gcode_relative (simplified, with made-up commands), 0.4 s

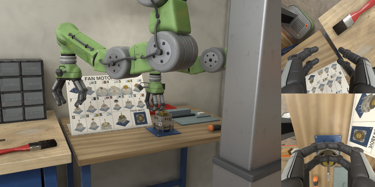R 507 -90 110, 0 0 -100, 99 -13 0, 0, tips 19 -8 130, 18 6 130, -18 7 131, -18 -7 131. L 491 324 205, 0 0 -100, 67 74 0, 52, tips 18 34 147, 18 -34 147, -18 -34 146, -18 34 146. Base. Camera -458 600 423, 83 -52 -19, -53 -85 1

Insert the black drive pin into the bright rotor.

T1 G91 G1 X-1.4 Y-5.5 Z-0.2 A0.0 B0.0 C1.0 S0.0
T2 G91 G1 X0.0 Y0.0 Z0.0 A0.0 B0.0 C0.0 S52.5
